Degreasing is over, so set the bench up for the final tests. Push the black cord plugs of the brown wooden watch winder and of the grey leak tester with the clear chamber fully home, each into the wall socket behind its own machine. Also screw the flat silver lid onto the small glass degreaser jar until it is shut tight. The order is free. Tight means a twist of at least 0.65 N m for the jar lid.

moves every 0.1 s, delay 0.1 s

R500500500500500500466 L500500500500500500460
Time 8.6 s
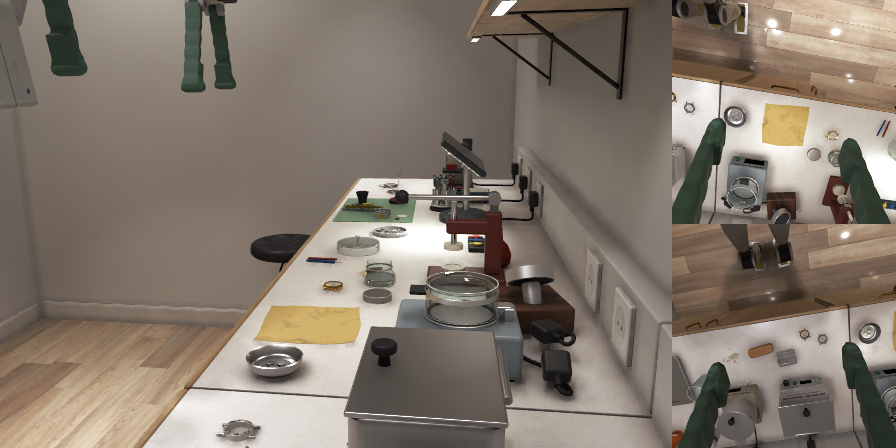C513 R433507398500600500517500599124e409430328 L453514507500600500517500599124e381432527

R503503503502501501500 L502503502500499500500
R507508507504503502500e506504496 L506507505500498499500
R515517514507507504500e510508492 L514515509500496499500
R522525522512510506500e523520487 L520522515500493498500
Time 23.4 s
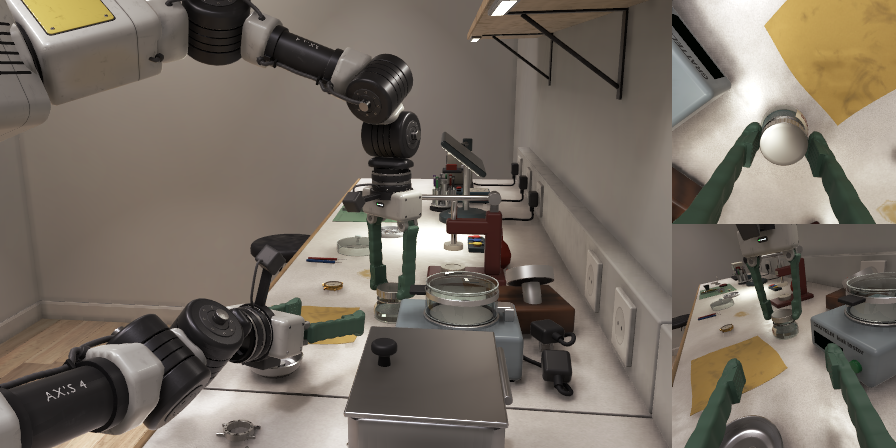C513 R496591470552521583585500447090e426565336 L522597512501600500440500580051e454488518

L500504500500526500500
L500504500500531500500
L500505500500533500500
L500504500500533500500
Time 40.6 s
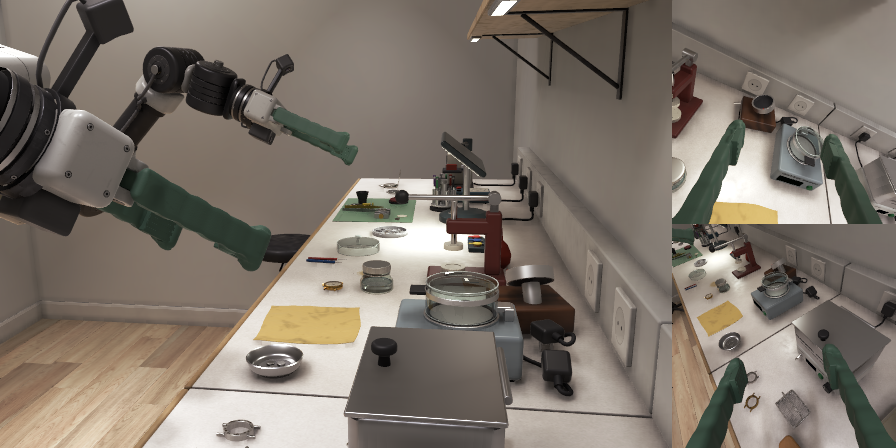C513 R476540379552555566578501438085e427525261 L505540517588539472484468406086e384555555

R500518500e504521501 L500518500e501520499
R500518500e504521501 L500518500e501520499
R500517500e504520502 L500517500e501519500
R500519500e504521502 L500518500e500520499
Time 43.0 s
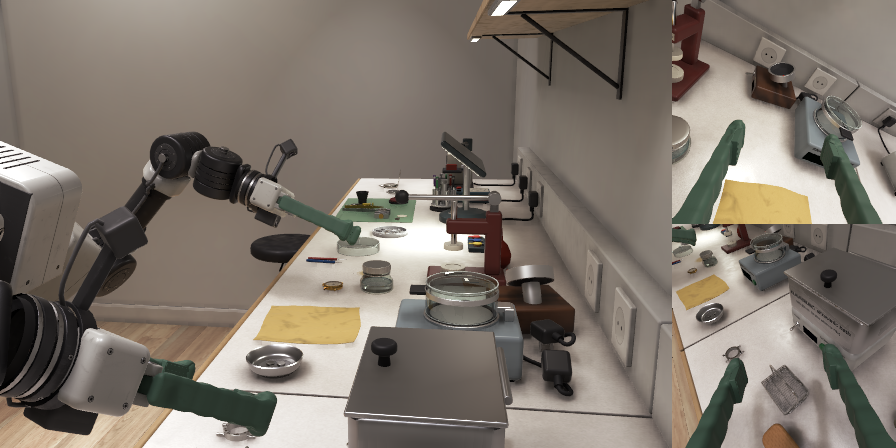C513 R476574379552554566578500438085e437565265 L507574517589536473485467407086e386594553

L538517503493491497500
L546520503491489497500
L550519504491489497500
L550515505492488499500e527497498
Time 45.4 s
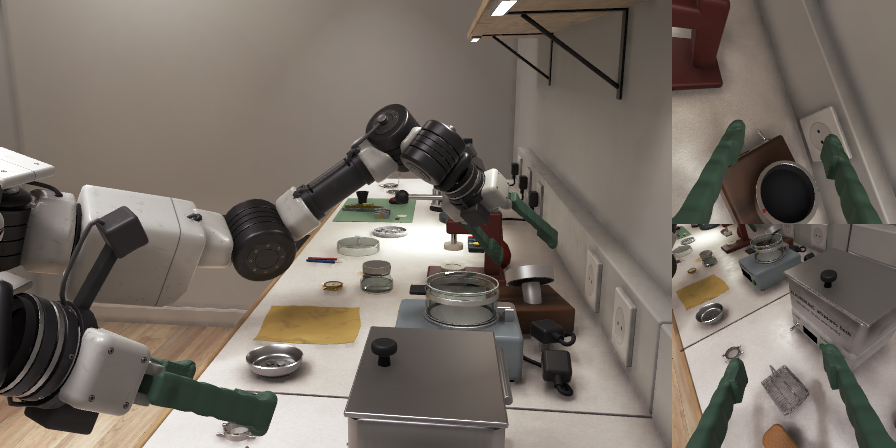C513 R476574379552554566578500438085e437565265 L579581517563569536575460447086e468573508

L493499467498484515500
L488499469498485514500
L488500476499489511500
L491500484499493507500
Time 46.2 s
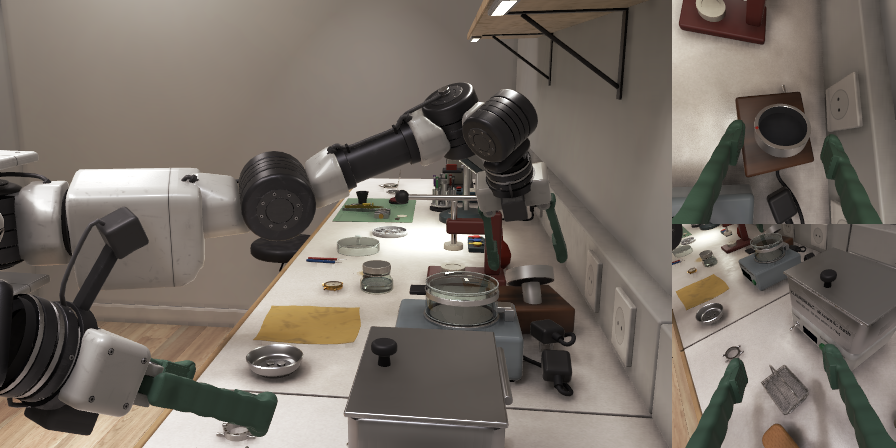C513 R476574379552554566578500438085e437565265 L574580500531584546594481471086e478550481

hold
L501502501
L502506504
L503511507
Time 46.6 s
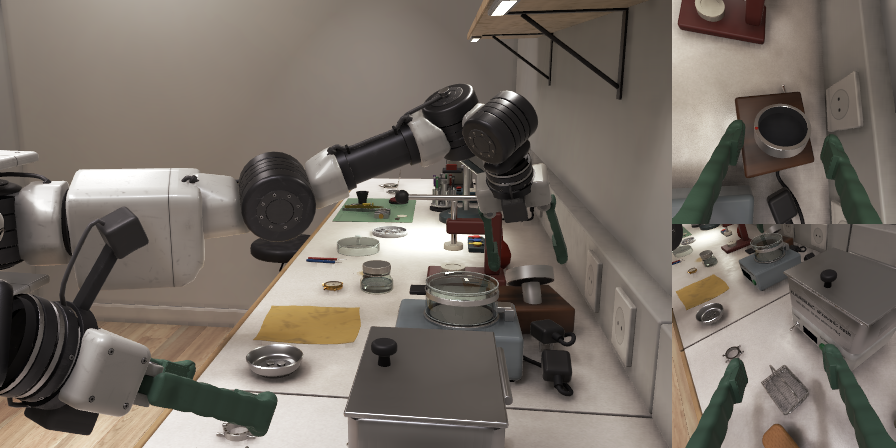C513 R476574379552554566578500438085e437565265 L574581500531584546594481471086e478550481

L505515510
L506517510
L505516509
L504511506
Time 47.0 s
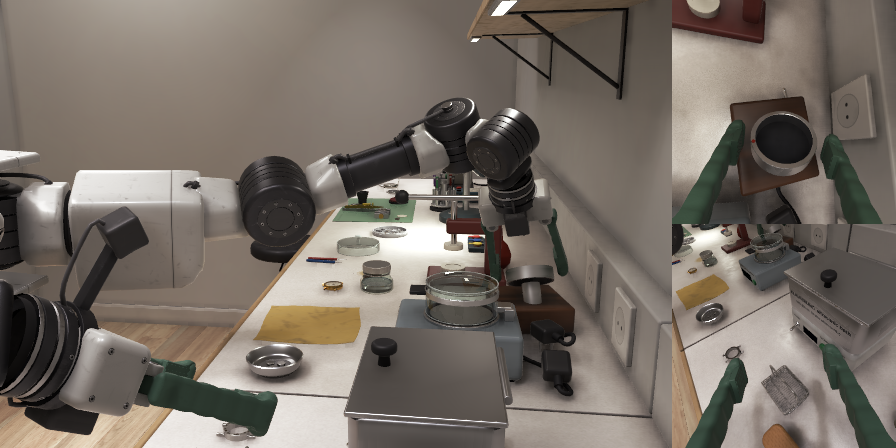C513 R476574379552554566578500438085e437565265 L576588504530584546594482471086e478552484

L503507504
L502504502
hold
L500500500
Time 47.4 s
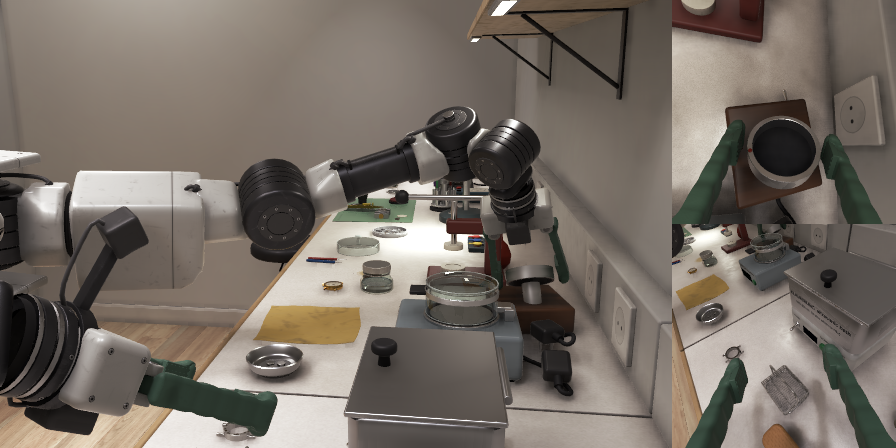C513 R476574379552554566578500438085e437565265 L577590506531584546594481471086e478553485

L500500500500500500460
L500500500500500500460
L500500500500500500460
L500500500500500500460
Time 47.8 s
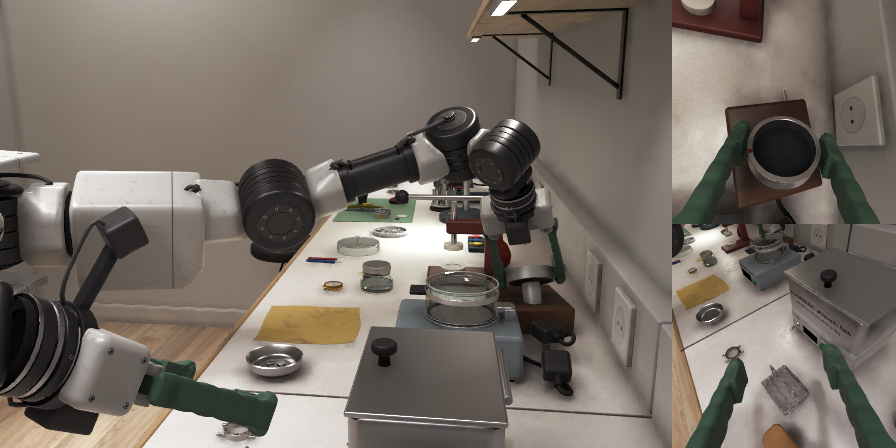C513 R476574379552554566578500438085e437565265 L577590506531584546594481471073e478553485

L500500500500500500490
L500500500500500500490
L500500500500500500490
hold
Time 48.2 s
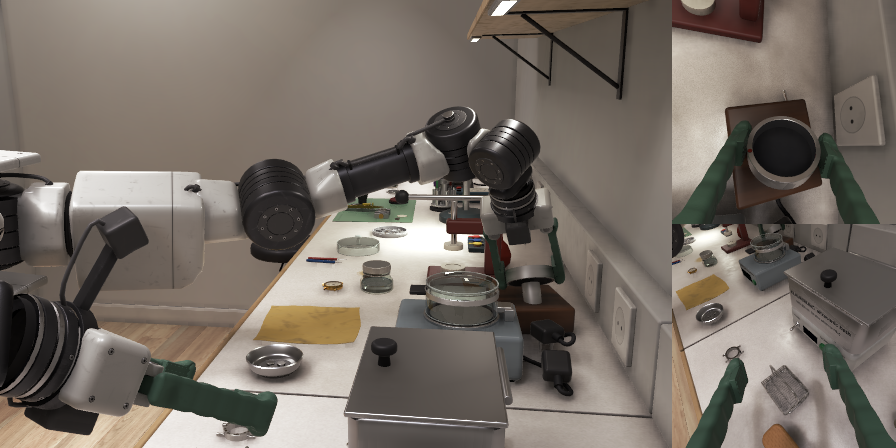C513 R476574379552554566578500438085e437565265 L577590506531584546594481471072e478553485

hold
hold
hold
L500499500
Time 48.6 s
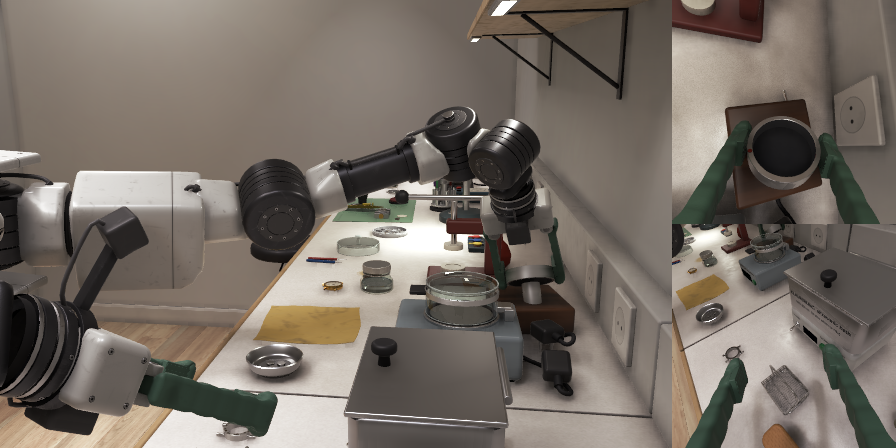C513 R476574379552554566578500438085e437565265 L577590506531584546594481471072e478553485

L499498500500499500500
L498496501500498500500
L497494502500496500500
L495493504500493500500
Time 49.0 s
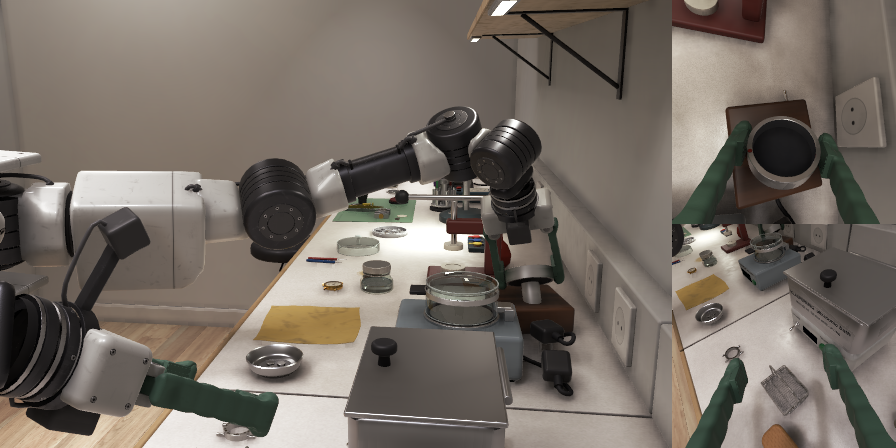C513 R476574379552554566578500438085e437565265 L577590506529584546595482473072e478553485

L493493504500492499500
L492493504500491499500
L491495505500489500500
L491496505500489500500
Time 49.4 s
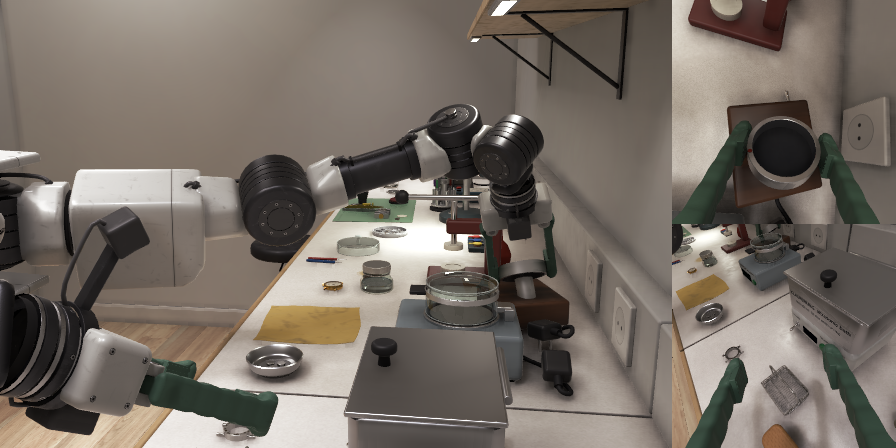C513 R476574379552554566578500438085e437565265 L574589509523584550597481486072e478552484

L492497505501489500500
L492497505501489500500
L492498504500490499500
L492499504500491499500
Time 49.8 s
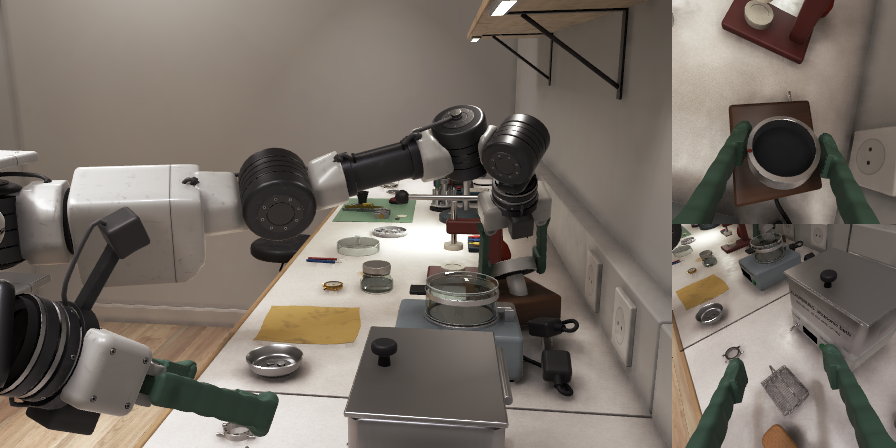C513 R476574379552554566578500438085e437565265 L571589511514583553598482503072e478549482

L492499504500491500500
L495499502500494500500
L497500501500496500500
L498501501
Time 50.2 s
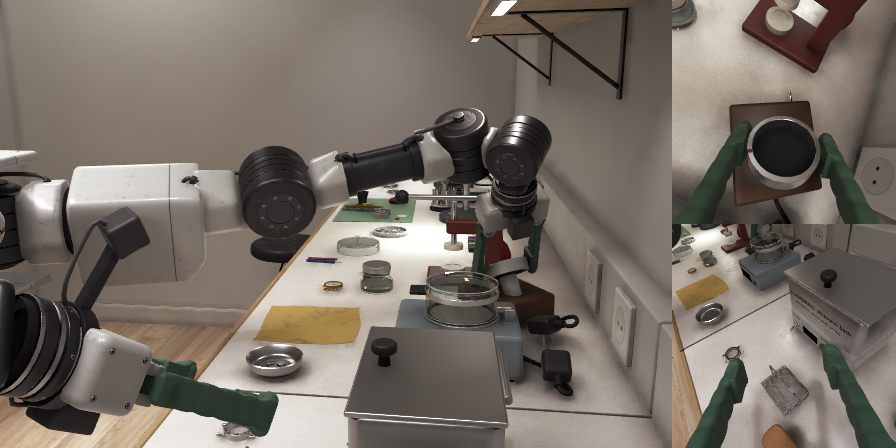C513 R476574379552554566578500438085e437565265 L568590513508584554597481514072e478548481

hold
L499499500
hold
hold
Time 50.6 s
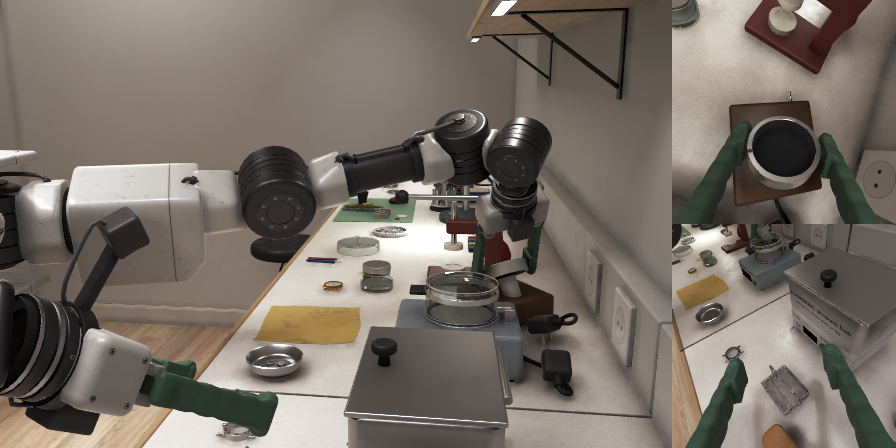C513 R476574379552554566578500438085e437565265 L568590513508584554597481515072e478548481

L499498502500499500500
L498496504500498500500
L499495507501498500500
L499494509501497500500
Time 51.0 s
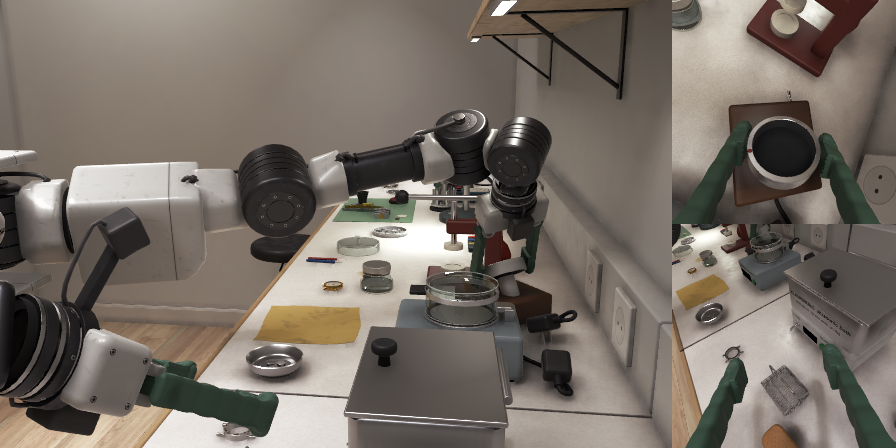C513 R476574379552554566578500438085e437565265 L568590514506584554597482517072e478548481

L499494509500497499500
L500495508500498499500
L500497503
L499498494500499500500
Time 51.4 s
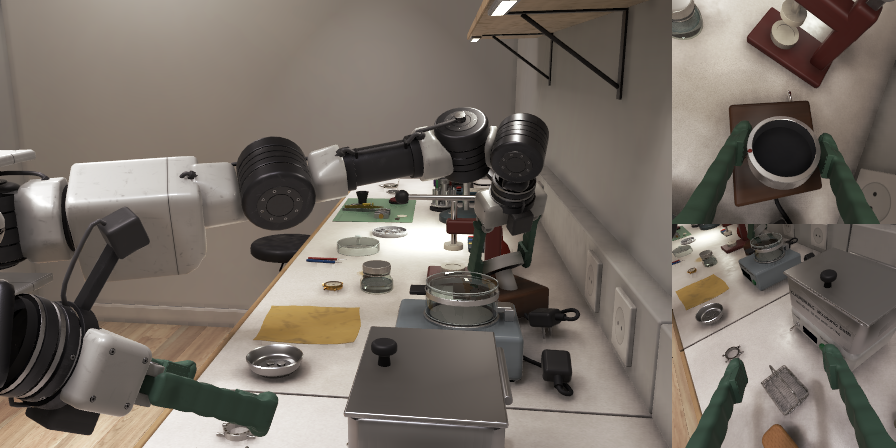C513 R476574379552554566578500438085e437565265 L567589519504584555596481520072e478545481

L499497489
L499497488
L499499490
L498500492500501500500
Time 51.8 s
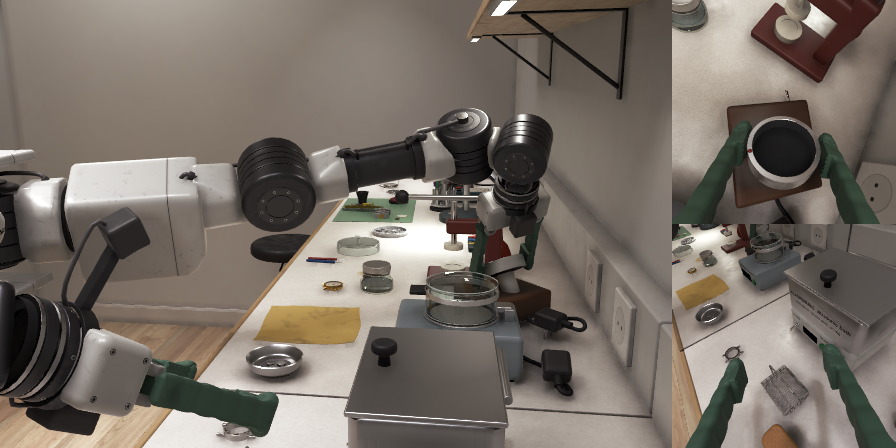C513 R476574379552554566578500438085e437565265 L568589515504584555596481521072e478545479

L499500495
L499500497
hold
hold
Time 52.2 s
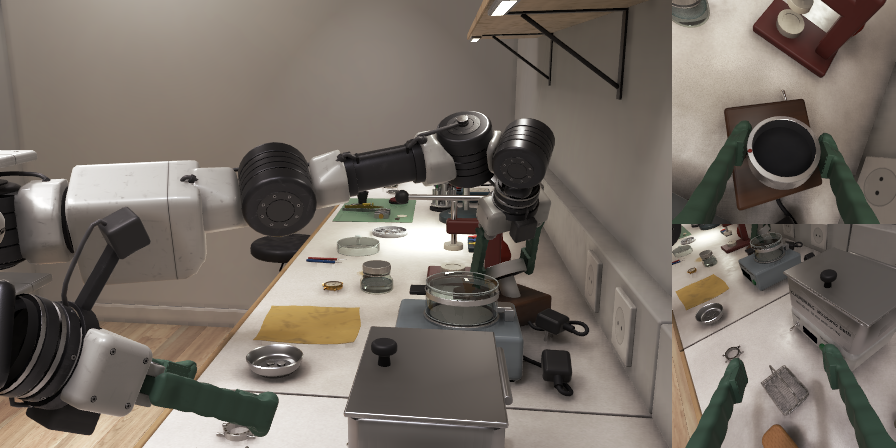C513 R476574379552554566578500438085e437565265 L567590513505583555596481520072e478547479

hold
hold
hold
hold
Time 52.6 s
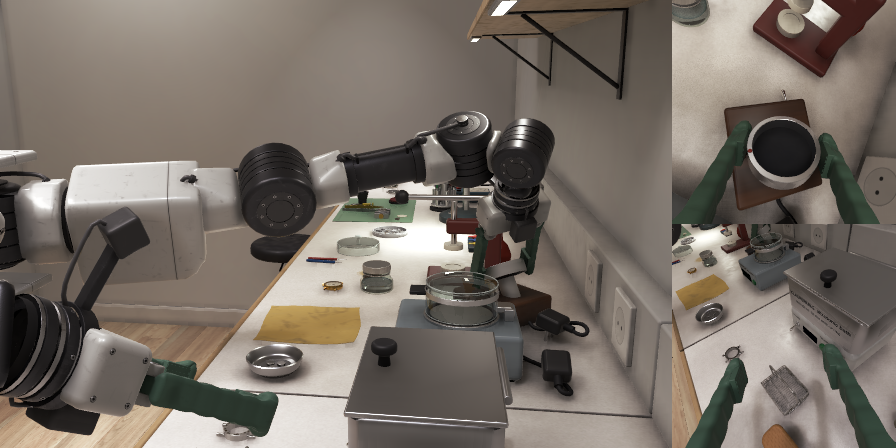C513 R476574379552554566578500438085e437565265 L567590513505584555596481520072e479547479

hold
L499496499500501500500
L499494499500502500500
L500495500500504500500
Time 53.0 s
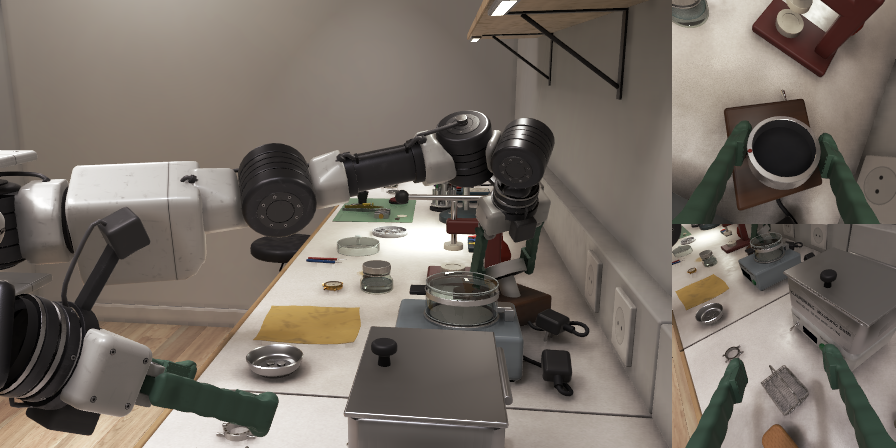C513 R476574379552554566578500438085e437565265 L567590513505584555596481519072e478547480

L501497500500505500500
L500500500
L499501500
L499500500
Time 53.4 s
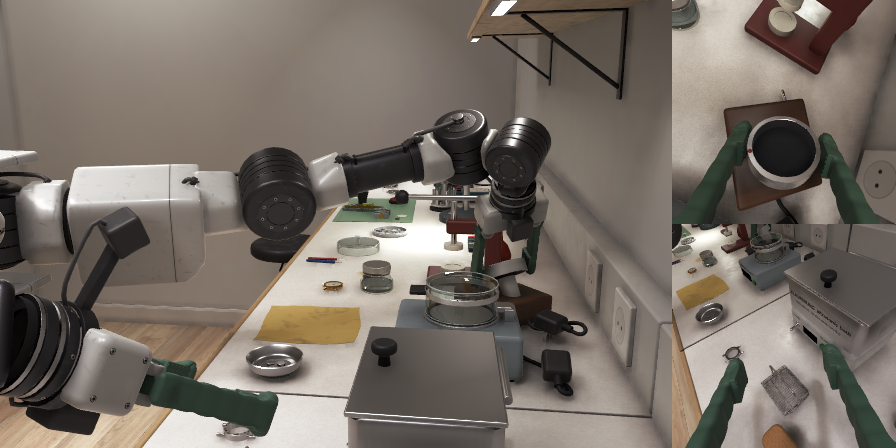C513 R476574379552554566578500438085e437565265 L568590513508584554597481514072e478549481

hold
hold
hold
hold
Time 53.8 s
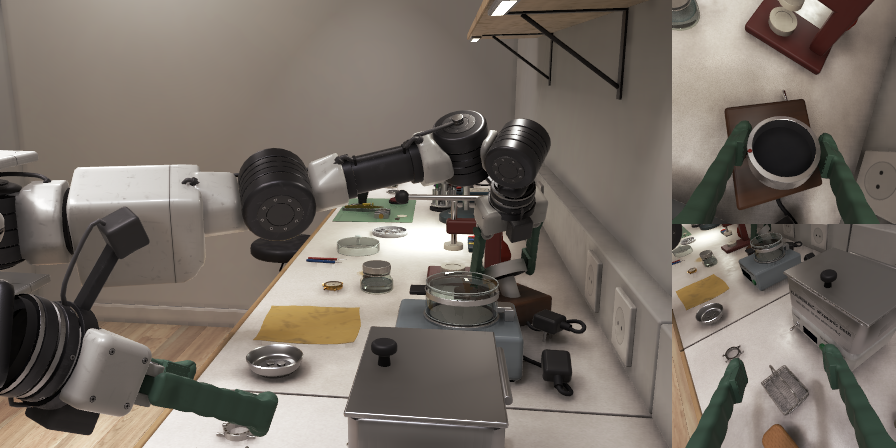C513 R476574379552554566578500438085e437565265 L568590513508584554597481515072e478549482

L500500499500500500514
hold
hold
hold
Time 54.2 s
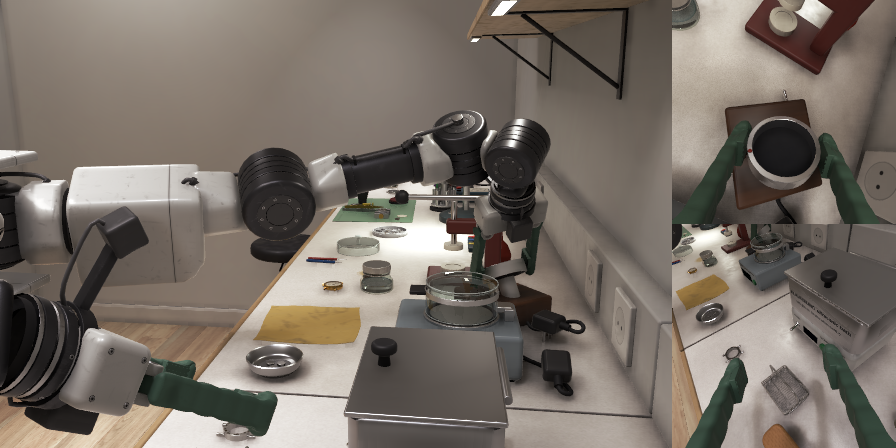C513 R476574379552554566578500438085e437565265 L568590513508584554597481515076e478549481

L500501500
hold
hold
L499497498
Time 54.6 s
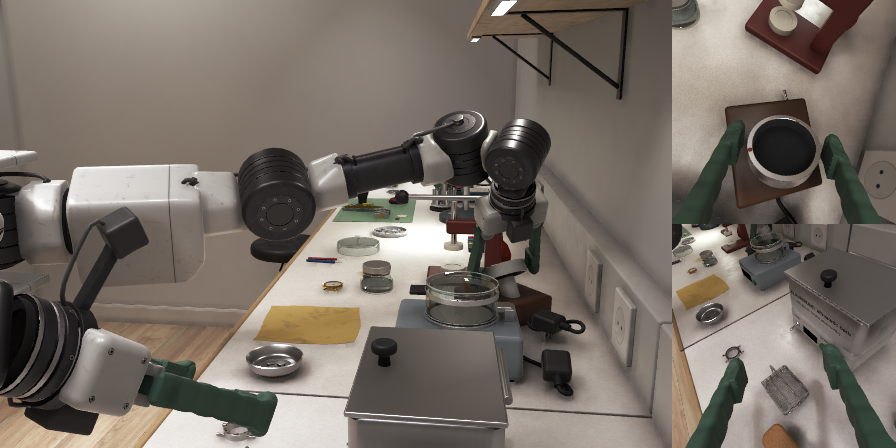C513 R476574379552554566578500438085e437565265 L568591513508584554597481515086e478549481

L499493496
L499488492
L499484488499500500500
L499483485495499498500
